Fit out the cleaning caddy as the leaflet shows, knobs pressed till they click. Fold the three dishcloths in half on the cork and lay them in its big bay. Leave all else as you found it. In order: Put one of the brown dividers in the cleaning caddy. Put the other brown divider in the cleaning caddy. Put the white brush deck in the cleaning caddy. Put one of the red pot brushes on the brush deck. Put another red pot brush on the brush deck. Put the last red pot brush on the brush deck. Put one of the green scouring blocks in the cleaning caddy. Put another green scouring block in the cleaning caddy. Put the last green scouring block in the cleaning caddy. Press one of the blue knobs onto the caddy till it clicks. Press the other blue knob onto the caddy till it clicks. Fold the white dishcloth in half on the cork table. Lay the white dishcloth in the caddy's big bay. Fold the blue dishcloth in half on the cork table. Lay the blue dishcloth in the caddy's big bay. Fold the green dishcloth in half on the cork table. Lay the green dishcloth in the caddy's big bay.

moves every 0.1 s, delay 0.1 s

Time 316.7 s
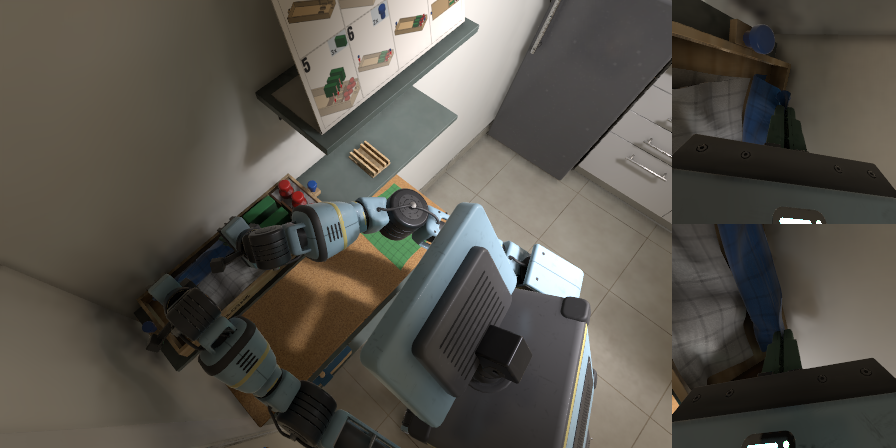C563 R425703342435566537452427548002e529690351 L395703312436567539452426548002e476713250

R506510493497500497500 L506511494497500496500
R506511493497500497500 L506510493496500496500
R507511494496500496500 L507512493496500497500
R507511494496500496500 L507511494497500497500
R506511493497500497500 L506511494497500497500
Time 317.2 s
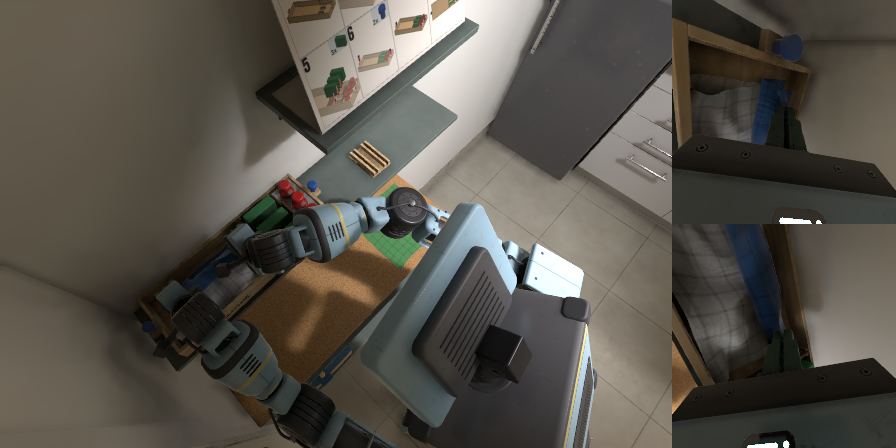C563 R429709339439573532448433553002e529692353 L398709308441573535448432552002e475718249

R506510493497500497500 L506510493497500497500
R507509493497500497500 L507510492497500497500
R508509493497500497500 L508509492497500497500
R507509493498500498500 L507509493497500497500
R504506496 L504505496
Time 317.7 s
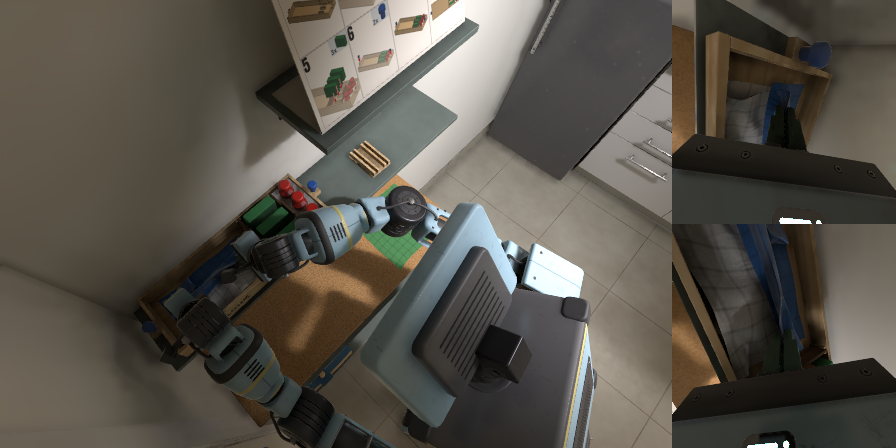C563 R433714335443577528445438556002e529694355 L402714305445577531445438556002e475723248

hold
R500500500
hold
Le502501502
R502499497499500499500 L502499497
R505499495 L505500495499501499500
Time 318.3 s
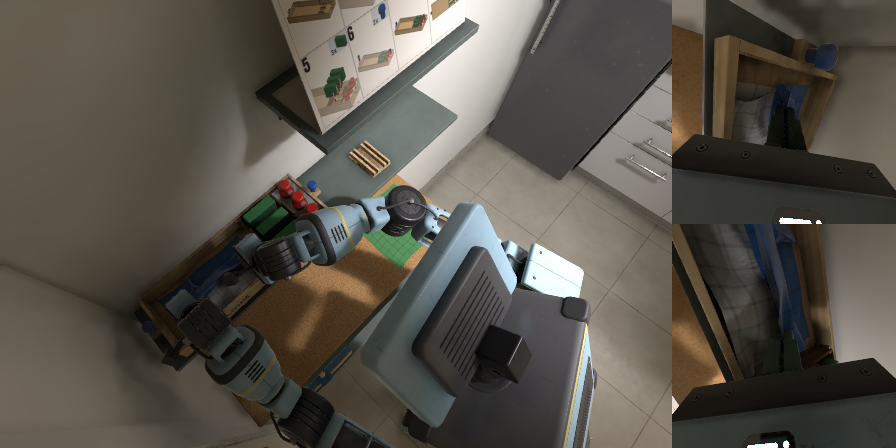C563 R433714334443577528445438556002e529694355 L403714304445578531444439556002e475724248

R506499494499500499500 L505500493
R506499494499500498500 L506499493499500499500
R506499494498500498500 L506499494499500499500
R506499494 L505499495499500499500
R504500497 L503500496
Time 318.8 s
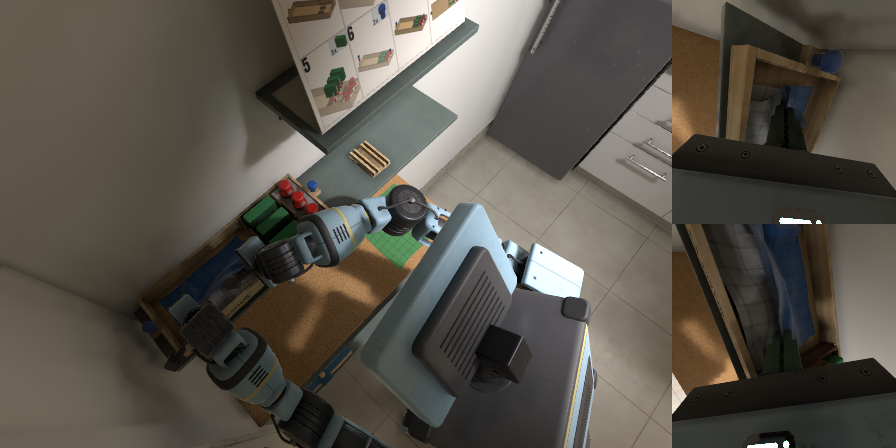C563 R436714331445579526443441558002e529693356 L406714301447579530444440557002e474725247

hold
L500500500
hold
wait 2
R500500499500499500514 L500500500500500500513
hold
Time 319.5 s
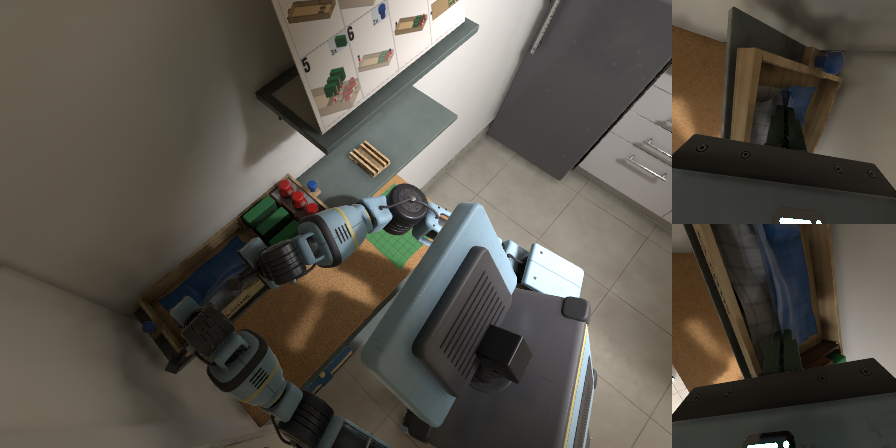C563 R437714331445579526443441558002e529693356 L406714300447579529443441557002e474726247

R500500500
hold
hold
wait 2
R503494498501501500500 L503494497501500501500
R505489495501501501500 L506488494
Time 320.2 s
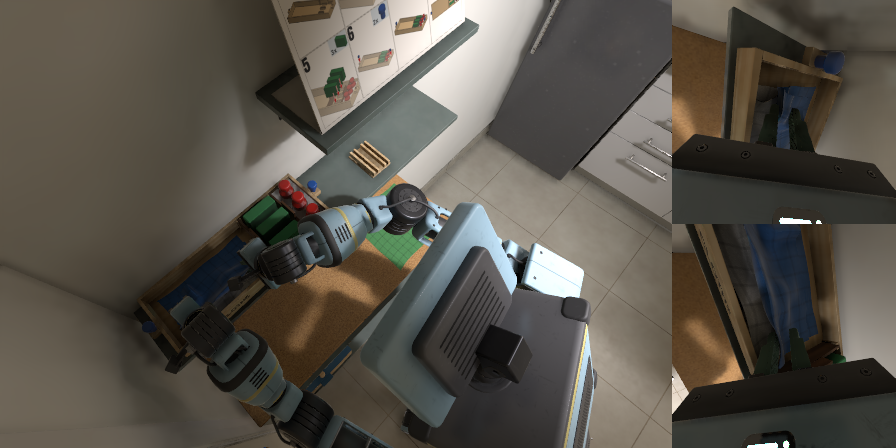C563 R437714331445579526443441557016e529692356 L406714300447579529443441557015e474726247

R507486492502500502500 L507486493501500501500
R507485493502500502500 L506485493502500502500
R506483494504500504500 L506484493504500503500
R505482494506500505500 L505482494506500505500
R506481495507500506500 L505481494506500506500
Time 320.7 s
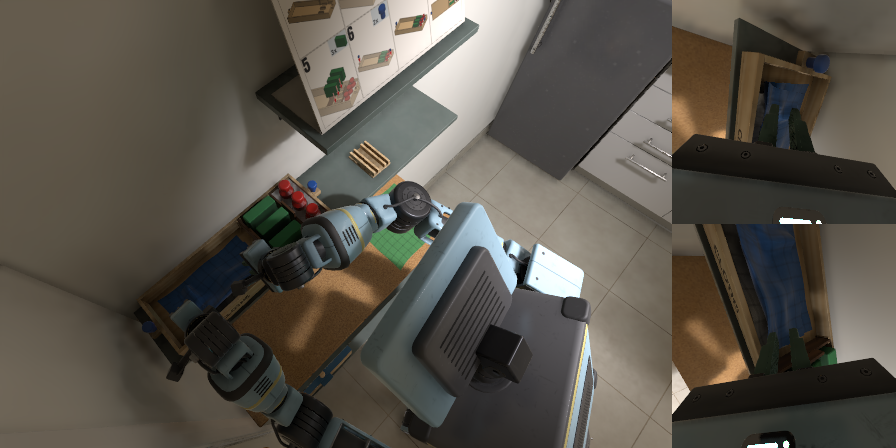C563 R440706327441575530446435554016e531688355 L410705297443575533446435554015e473726245

R505482495506500506500 L505482495506500506500
R503488497504500504500 L504489497504500504500
L501496499
hold
hold
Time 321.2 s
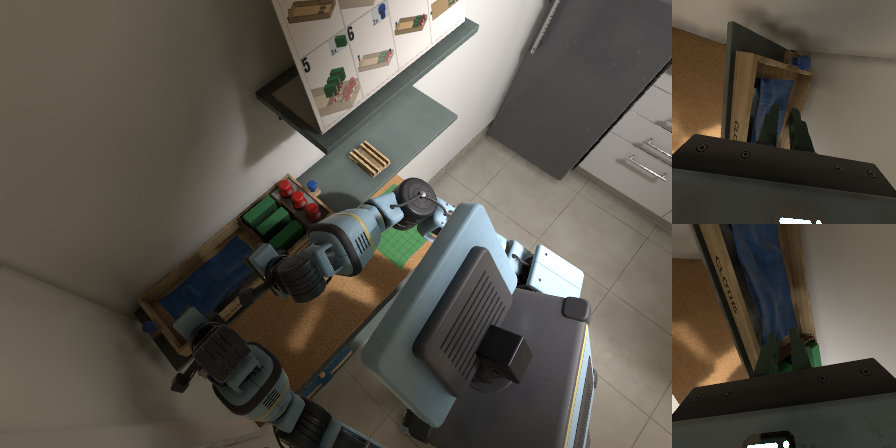C563 R442699325436568536451428549016e532685355 L412699295438569538451428549015e473727244

R510501492504500505540 L509501491504499505540
R520501483509500509540 L519501482509498510540e503538492
R524500478511500511540 L523502477511498511540e506543491
R523500478511501511532 L522501477510498511530
R523501480511501511500 L522501477510498512500
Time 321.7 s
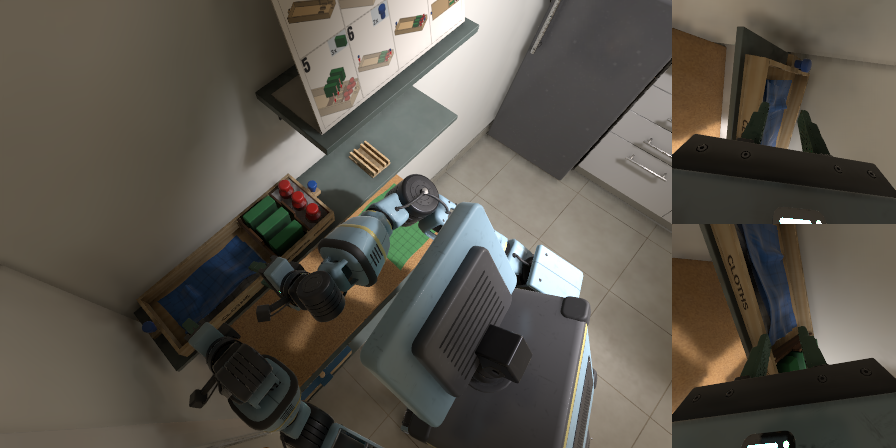C563 R450700318428554543461417540054e534683356 L419700288429554545461417539056e475744240

R522501481510500510500 L520502479509499511500
R514500488506500506500 L513501487506499506500
hold
hold
L500501501500500500500
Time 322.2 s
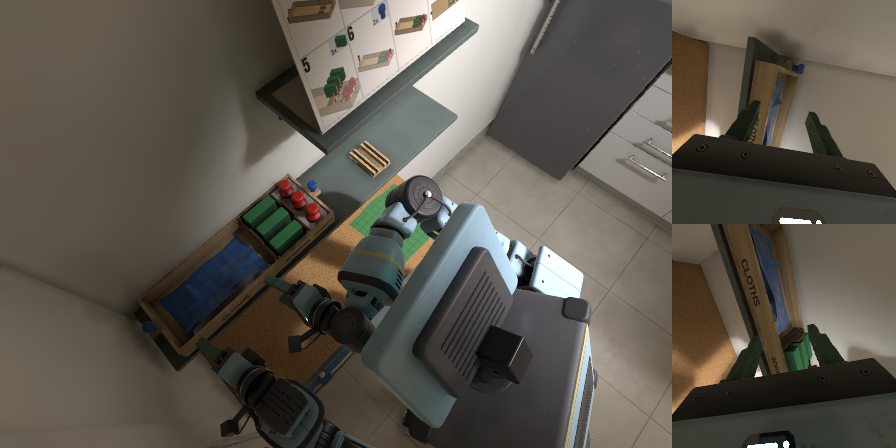C563 R458700312422540549472409530064e534681354 L426700281422540549471409529064e477753236

R500500499
hold
hold
L499500500
hold
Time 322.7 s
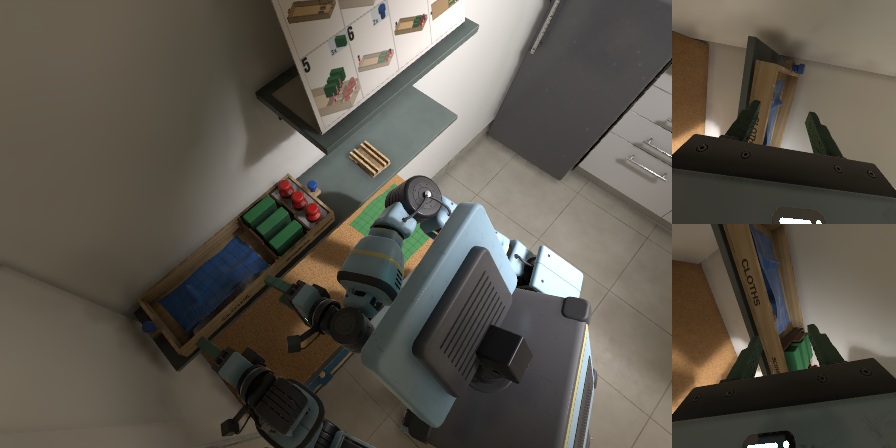C563 R458700312423540549472409530064e534681354 L426700281422540549471409529064e477753236

B499498500
B498495500
B497492500
B497490500
B496488500
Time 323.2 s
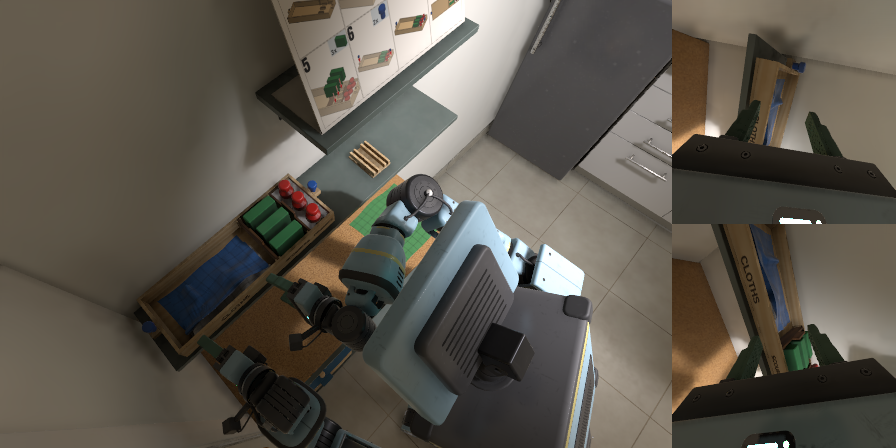C563 R459700314423540549472409530064e536681356 L428700283422540549471409529064e479753238

B495486500
B494483500
B493481500
B492478499
B491476499
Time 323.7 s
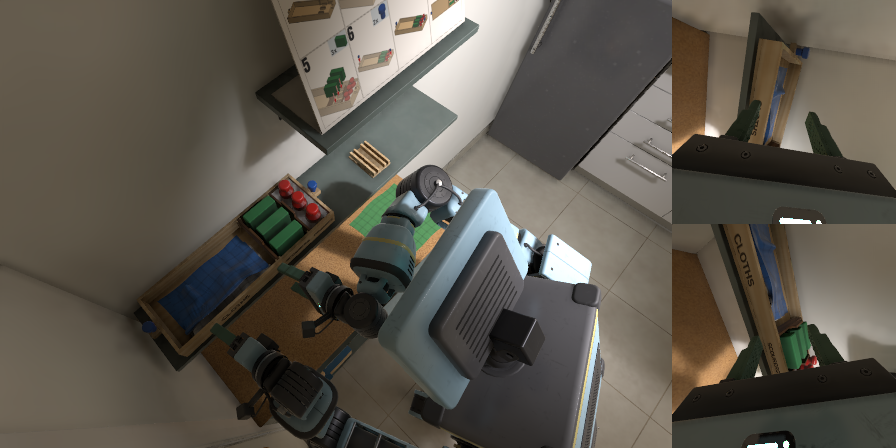C563 R466700320423540549472409530064e543681363 L434700289422540549471409529064e487753246

B491475500
B490473500
B489471500
B489469500
B488468500
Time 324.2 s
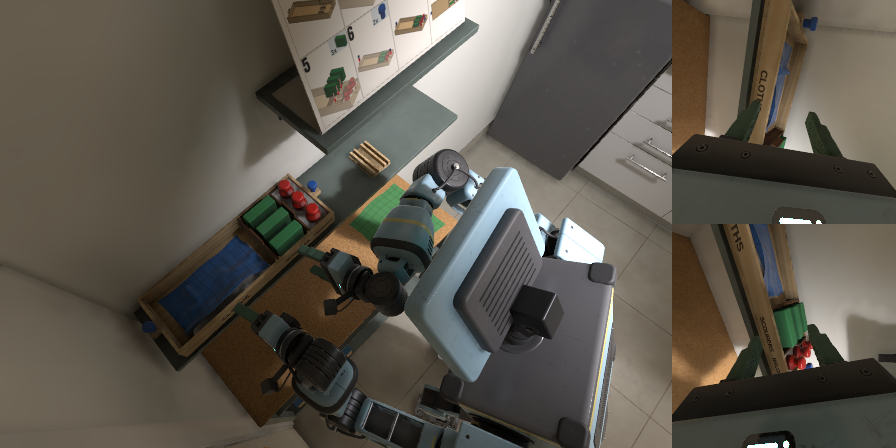C563 R477700331423540549472409530064e555681375 L446700300422540549471409529064e498753257

B488466499
B487465499
B487464500
B486463500
B486462500
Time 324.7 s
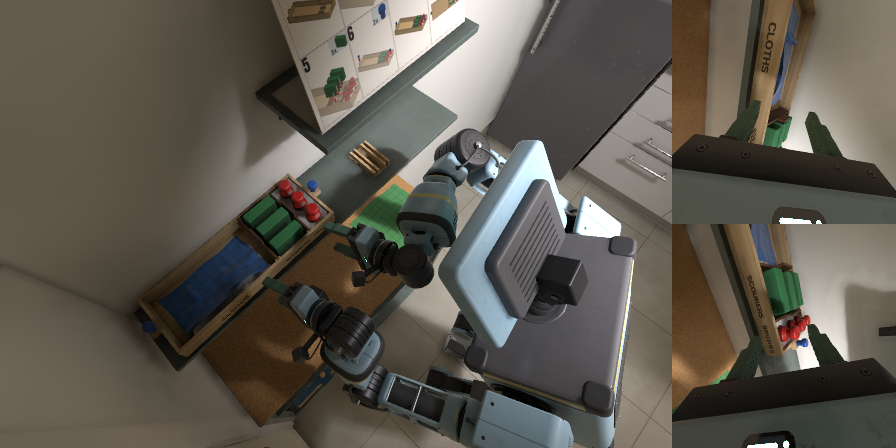C563 R491700346423540549472409530064e570681389 L460700315422540549471409529064e512753272

B486461499
B486460499
B486460500
B485460500
B485460500
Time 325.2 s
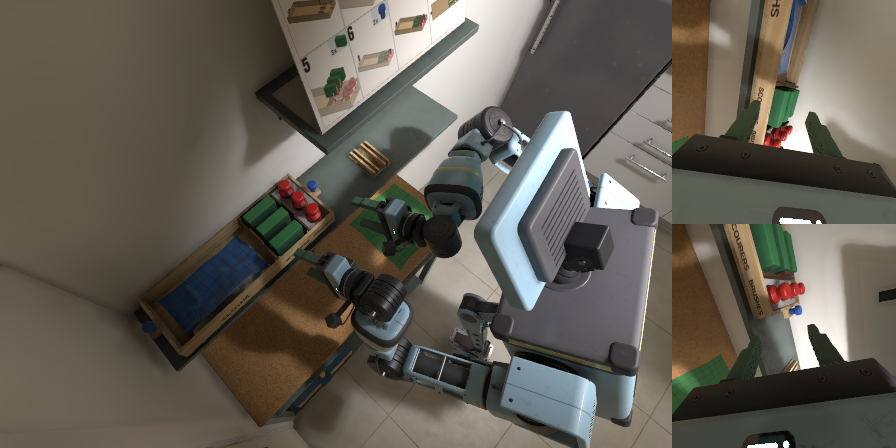C563 R508700362423540549472409530064e586681405 L476700331422540549471409529064e529753288

B485459499
B486459499
B486460500
B486461500
B486462500
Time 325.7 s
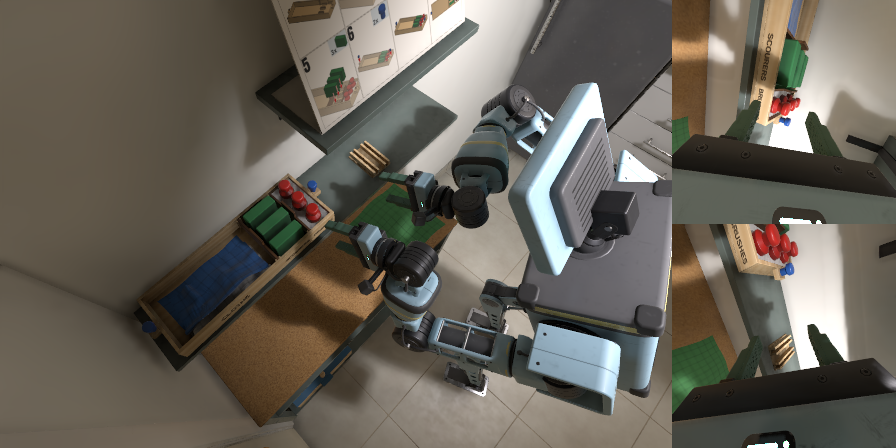C563 R524700379423540549472409530064e603681422 L493700348423540549471409529064e545753304

B486462499
B486463499
B487464500
B487465500
B488467500
